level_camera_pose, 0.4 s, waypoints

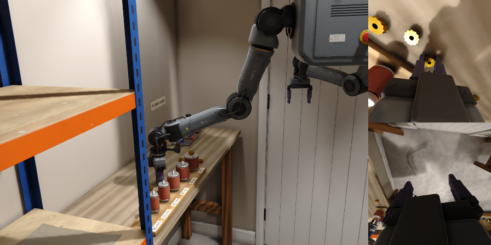R 603 412 1785, 0 100 0, 100 0 -10, 94. L -130 653 1356, 0 100 0, -23 0 97, 27. Base. Camera 668, -1 27 96, 100 4 0
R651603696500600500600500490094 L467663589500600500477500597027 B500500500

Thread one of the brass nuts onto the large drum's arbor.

L467656589500600500445500584014
